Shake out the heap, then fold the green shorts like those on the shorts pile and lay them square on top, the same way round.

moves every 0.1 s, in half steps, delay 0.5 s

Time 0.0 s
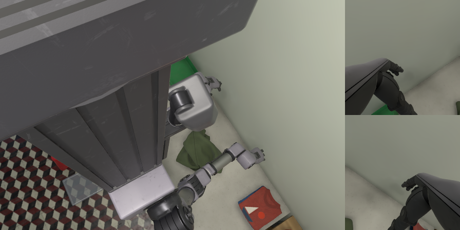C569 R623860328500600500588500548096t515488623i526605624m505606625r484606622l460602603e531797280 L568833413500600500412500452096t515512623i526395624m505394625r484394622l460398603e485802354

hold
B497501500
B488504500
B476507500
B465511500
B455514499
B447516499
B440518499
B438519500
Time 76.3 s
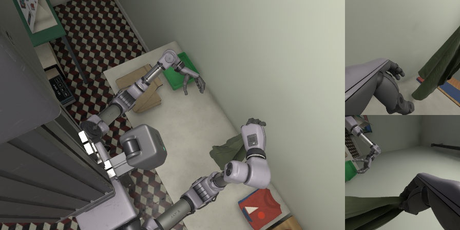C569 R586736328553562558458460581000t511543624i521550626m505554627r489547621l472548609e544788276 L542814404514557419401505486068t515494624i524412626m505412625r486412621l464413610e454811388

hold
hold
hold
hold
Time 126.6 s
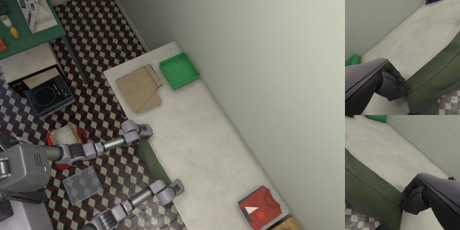C569 R518905293489599497577511563000t510544623i521550626m505554628r489547621l472548609e436831246 L477906368492599492406489468000t514462625i521449626m505449627r489453622l472452609e393831324

B513500500
B524500500
R509496505 B533500500
B542500500
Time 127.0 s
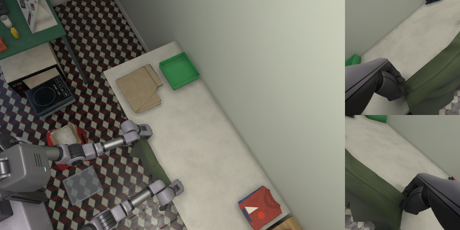C569 R518905293489599497577511563000t510544623i521550626m505554628r489547621l472548609e436831246 L476906368492599492406490468000t514462625i521449626m505449627r489453622l472452609e393831324

B550500500
B556500499
B561500499
B565500500
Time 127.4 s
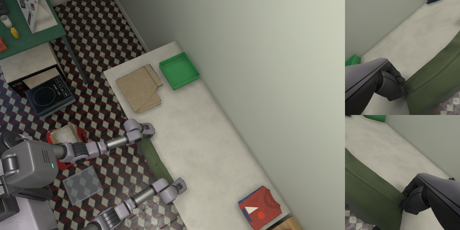C569 R524906296489599497577511563000t510544623i521550626m505554628r489547621l472548609e441831248 L482906371492599492406490468000t514462625i521449626m505449627r489453622l472452609e398831326

B568500500
B570500500
L504498502 B570500499
B569500499
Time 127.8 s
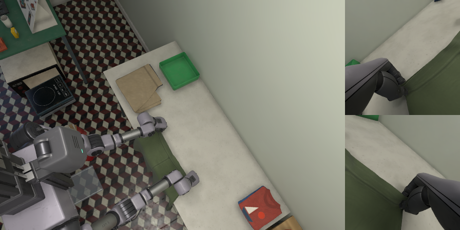C569 R543906306489599497577510563000t510544623i521550626m505554628r489547621l472548609e459831258 L502906382492599492406490468000t514462625i521449626m505449627r489453622l472452609e416831336

B566500500
B563500500
B557500500
B551500500
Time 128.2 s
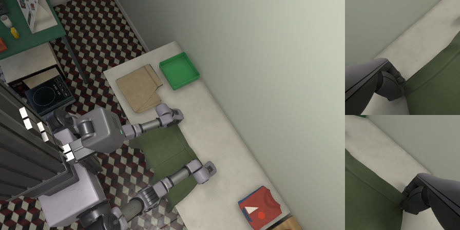C569 R569905321489599497577510563000t510544623i521550626m505554628r489547621l472548609e484831272 L528905396492599492406490468000t514462625i521449626m505449627r489453622l472452609e441831350

B543500500
B534500500
B524500499
B515500500
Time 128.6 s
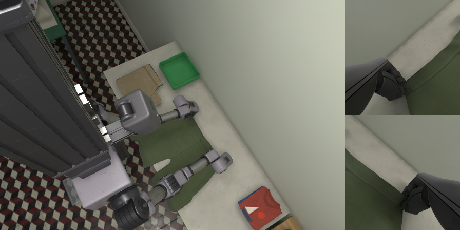C569 R594905334489599497577510563000t510544623i521550626m505554628r489547621l472548609e509831286 L553905409492599492406490468000t514462625i521449626m505449627r489453622l472452609e466831363

hold
hold
hold
hold
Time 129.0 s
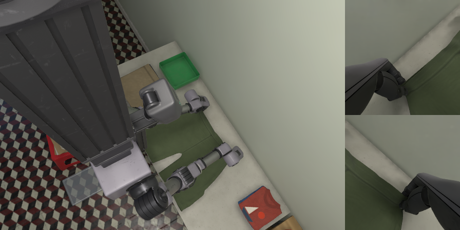C569 R609905342489599497577510563000t510544623i521550626m505554628r489547621l472548609e526831295 L568905418492599492406490468000t514462625i521449626m505449627r489453622l472452609e483831373

hold
hold
hold
R500498500
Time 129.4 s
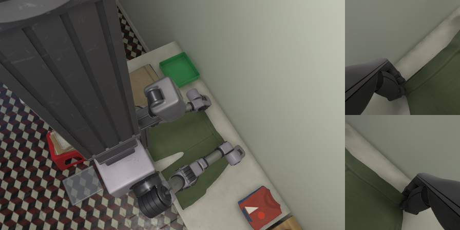C569 R611905343489599497577511563000t510544623i521550626m505554628r489547621l472548609e529831297 L570905419492599492406490468000t514462625i521449626m505449627r489453622l472452609e486831374

R502500501 L502500501
R507504504496502503500 L507506504500498504500
R514508507495504504500 L514510507499496506500
R519510512494504503500 L517510511499496506500
R516510508494504503500 L513508509501496507500
R506506505 L506504505
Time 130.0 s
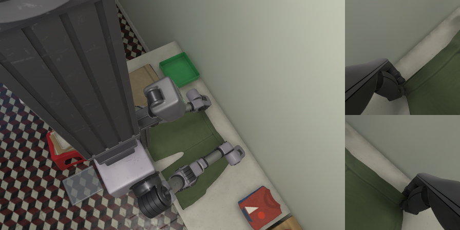C569 R611905343489599497577510563000t510544623i521550626m505554628r489547621l472548609e529831296 L570905419492599492406490468000t514462625i521449626m505449627r489453622l472452609e486831374

hold
R500500500
hold
hold
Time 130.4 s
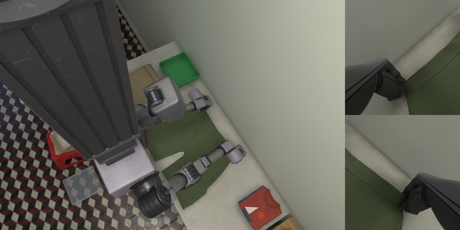C569 R613907344487599495578514561000t510544623i521550626m505554628r489547621l472548609e534826299 L572907420489599491407486466000t514462625i521449626m505449627r489453622l472452609e491827377

hold
R500502500t511541474i498474486m500483490r500501501l500501501 L500502500t508455473i498528485m500516491r500499500l500499500
Rt508521489i499491495m500497495r499512502l497512503 Lt504475488i499510495m500501496r499490502l497488502
Rt505485501i502521502m500516499r497529502l495525502 Lt501510500i502483501m500482500r498472502l495475502
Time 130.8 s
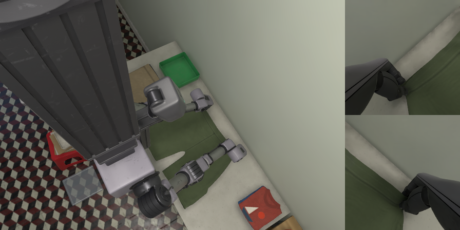C569 R614908345485599493579516560000t510544623i521550626m505554628r489547621l472548609e537824301 L573908420487599491408485465000t514462625i521449626m505449627r489453622l472452609e494825378

Rt505463502i503530501m500526499r497537500l493534499 Lt501530500i503471500m500471499r497463500l493466500
Rt505460502i503533499m500524499r498524498 Lt501536500i503467499m500474499r498475498l495476498
Rt501475500i502519498m500517499 Lt500524499i502479498m500482498r499488498
Rt500493499i501507499m500507499r500503499 Lt500508499i501492499m500492499r500496499l499496499
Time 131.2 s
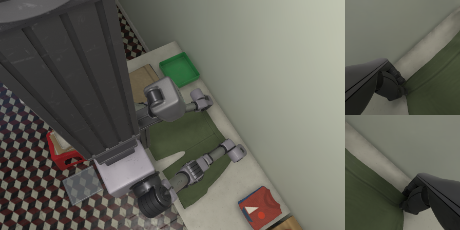C569 R614908345485599493579516560000t510544623i521551626m505555628r489549622l471550610e537824301 L573908420487599492407485465000t514462625i521449626m505449627r489452622l471451609e494825378

R500500500 Li500499500
Rt500501500r500501500 Lt500499500
hold
hold
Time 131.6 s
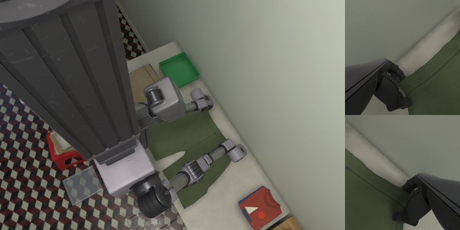C569 R614908345486599493579516560057t515510625i524583626m505581626r486584622l464584610e537824301 L573908421487599492407485465056t515490625i524417626m505419626r486416622l464416610e494824378

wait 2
R509464496504500497500 L502464510500500496500
R516428490505500494500 L501428519502500492500
R504416479505500491500 L485416512505500491500
R485416472506500489500 L467416503506500489500
R471420465506500488500 L454422494506500489500
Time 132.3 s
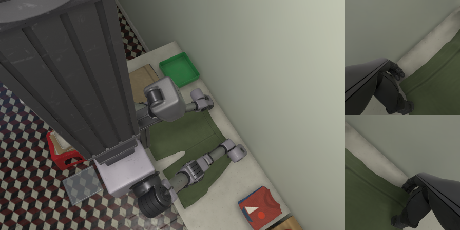C569 R614908345485599493579516560064t515507625i524586626m505586625r486586622l464586610e537824301 L573908420487599492407485465064t515493624i524414625m505414625r486414622l464413610e494824378

R471420465506500488500 L454422494508500489500
R473418466506500488500 L457418496508500489500
R473416466506500488500 L457416496506500488500
R473420466506500489500 L455420495506500489500
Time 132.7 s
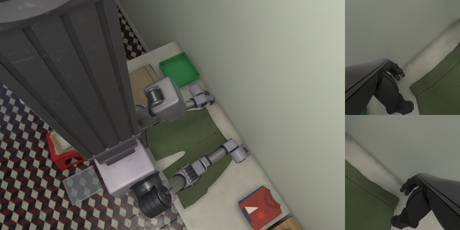C569 R616893342491600497580509560063t515507625i524586626m505586625r486586622l464586610e531829297 L572893423493600494407491465064t515493624i524414625m505414625r486414622l464413610e487830376

R476424467506500489500 L459424497506500489500
R486452479 L474452498
L491484500501500498500
hold
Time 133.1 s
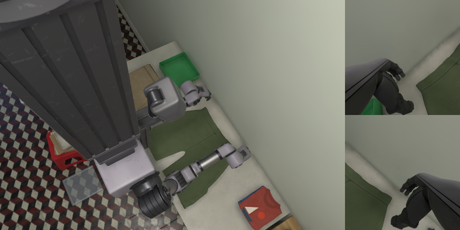C569 R610876335501600502580498560063t515507625i524586626m505586625r486586622l464586610e518837291 L562876422502600500406502465064t515493624i524414625m505414625r486414622l464413610e476837368

R500500500
hold
R495502497502500501500 L498502499
R465504484508504502500 L493504492500502500500
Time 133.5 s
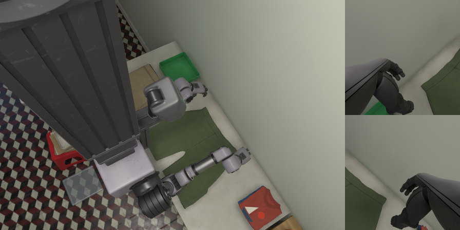C569 R606863330507600505580491560063t515507625i524586626m505586625r486586622l464586610e512840288 L555863422508600503407509465064t515493624i524414625m505414625r486414622l464413610e469840365

R434506466512510504500 L485506481498504499500
R414510457512510506500 L479510475497506501500
R414510457514510507500 L480510478497508501500
R418508459517510507500 L483508480498508499500
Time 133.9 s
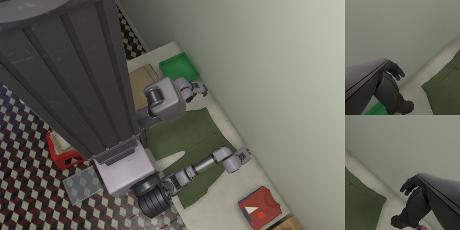C569 R606863330507600505580492560063t515507625i524586626m505586625r486586622l464586610e512840288 L556863422508600503407509465064t515493624i524414625m505414625r486414622l464413610e469840365

R418508459515510506500 L482508479498506499500
R414510457514512507500 L481508476498506499500
R414510457514512507500 L483508477496506498500
R418508457514510507500 L483506477496506498500
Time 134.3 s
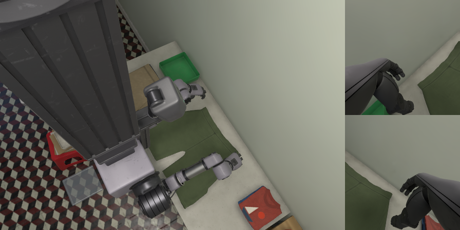C569 R592865323504599513583489554063t515507625i524586626m505586625r486586622l464586610e500843283 L552865418508600502406508468064t515493624i524414625m505414625r486414622l464413610e466841363

R418508457514510507500 L482506479497506501500
R418510459515510506500 L483508477497506501500
R421510461515510506500 L483508480498506499500
R451506477 L489504487
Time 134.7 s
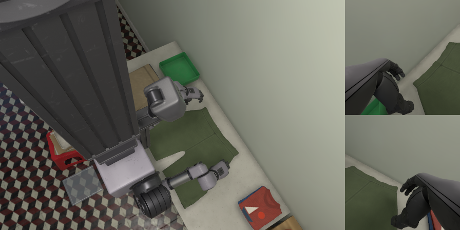C569 R574866315502597524588487545063t515507625i524586626m505586625r486586622l464586610e480844274 L549867413509600500404509472064t515493624i524414625m505414625r486414622l464413610e462842359

R482502491
hold
hold
hold
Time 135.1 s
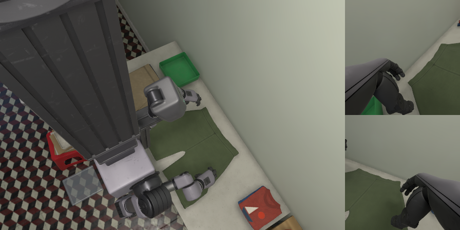C569 R556868306500594534592487537063t515507625i524586626m505586625r486586622l464586610e459839263 L545868409509600497403509477064t515493624i524414625m505414625r486414622l464413610e458843356

hold
hold
R501500498
hold
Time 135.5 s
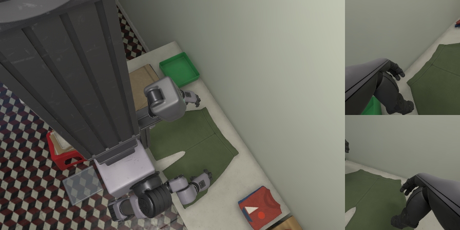C569 R552868304499593536593487535063t515507625i524586626m505586625r486586622l464586610e452835259 L544868408510599497403509477064t515493624i524414625m505414625r486414622l464413610e457844355

hold
hold
hold
B499503497
B498508492
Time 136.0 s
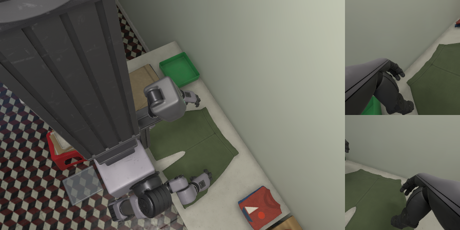C569 R552869304499593536593487536063t515507625i524586626m505586625r486586622l464586610e452835259 L544868408510599497403509477064t515493624i524414625m505414625r486414622l464413610e457844355

B497514486
B496520480
B495526474
B494532469
B493538464
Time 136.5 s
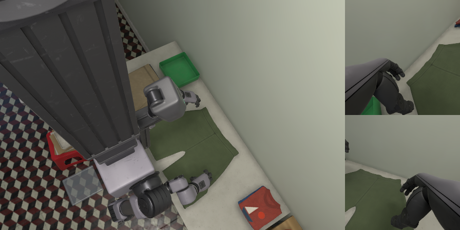C569 R552868304500593536593487535063t515507625i524586626m505586625r486586622l464586610e452835259 L544868407510599497403509478064t515493624i524414625m505414625r486414622l464413610e457844355

B492542459
B491547454
B491552449
B490556445
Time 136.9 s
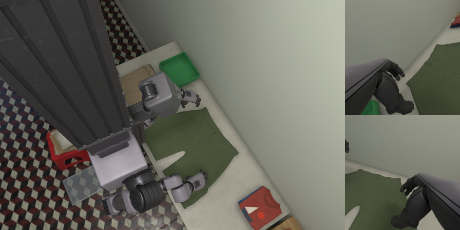C569 R545868305502593536595487529063t515507625i524586626m505586625r486586622l464586610e444835266 L544868409510599496402509484064t515493624i524414625m505414625r486414622l464413610e454844361

B490560441
L499500502 B490563438
B490566436
B489570431
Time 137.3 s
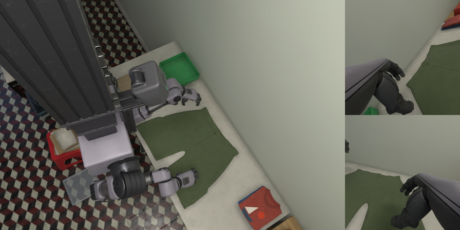C569 R533868309506593536598487517063t515507625i524586626m505586625r486586622l464586610e428835282 L545868412509599495400509497064t515493624i524414625m505414625r486414622l464413610e450843375

B489570431
B488571430
R504500497500500500500 B488575427
B489574428
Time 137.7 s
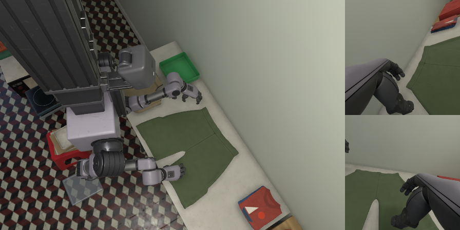C569 R516868317513593534599487499063t515507625i524586626m505586625r486586622l464586610e409835307 L546869416508599494401509514064t515493624i524414625m505414625r486414622l464413610e446843396

B489575427
R503498499 B489575426
B489573428
B489572429
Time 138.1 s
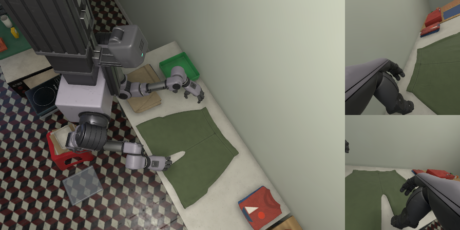C569 R499868330519593531597487479063t515507625i524586626m505586625r486586622l464586610e392835342 L549868421507599492407509534064t515493624i524414625m505414625r486414622l464413610e447843421

B489568433
B489568433
B489566435
B489562440
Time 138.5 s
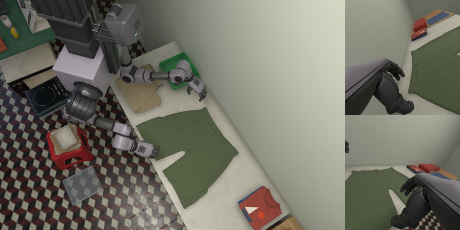C569 R484869347526593526590487458063t515507625i524586626m505586625r486586622l464586610e383835381 L553869425505599491416509554064t515493624i524414625m505414625r486414622l464413610e453843447

B490557444
B491553448
B492550450
B492546454
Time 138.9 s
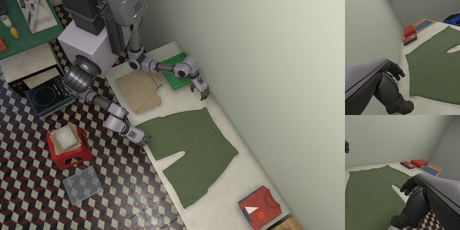C569 R474868365530593521580487441063t515507625i524586626m505586625r486586622l464586610e382835420 L557868428503600490429509570064t515493624i524414625m505414625r486414622l464413610e464843470

B492540461
B493535466
B494529471
B495524477
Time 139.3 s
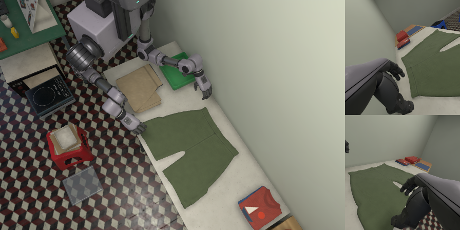C569 R469868381533593515569487429063t515507625i524586626m505586625r486586622l464586610e387835451 L561868429501599490441509580064t515493624i524414625m505414625r486414622l464413610e476844487

B496518483
B498512488
R500500500 B499506493
hold
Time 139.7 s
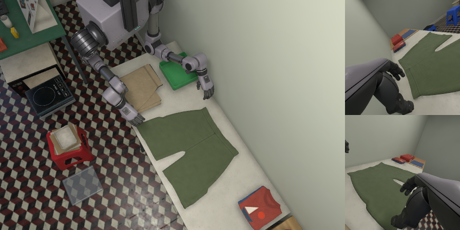C569 R467869393535593511560487421063t515507625i524586626m505586625r486586622l464586610e394835474 L564868430500599490451509587064t515493624i524414625m505414625r486414622l464413610e487844498

hold
hold
hold
R502526496500498504500 L505526494502500501500
